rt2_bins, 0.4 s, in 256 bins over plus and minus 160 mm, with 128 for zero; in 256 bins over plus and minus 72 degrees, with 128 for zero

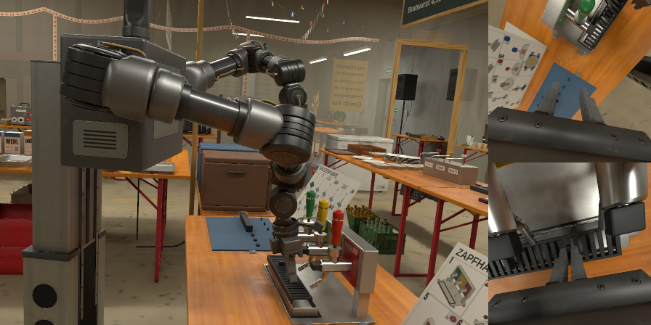R 468 65 835, 19 4 -98, 24 -97 0, 7. L 437 360 1101, 0 0 -100, -84 -54 0, 35. Base. Camera 409 -988 1287, -8 99 -15, 99 9 7

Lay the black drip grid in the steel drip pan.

0 134 128 123 131 129 128 255 128 128 128 128 128 128 173 128 128 128
